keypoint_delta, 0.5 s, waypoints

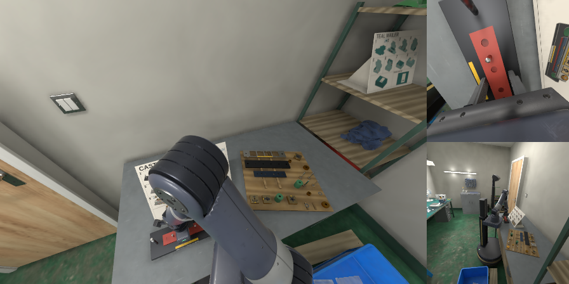R -128 734 167, -1 100 -1, -35 0 94, 48. Base. Head 9 45. Camera 765, 0 71 71, 100 0 0

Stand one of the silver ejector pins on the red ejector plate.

R521417511501500496498501505 B500500500
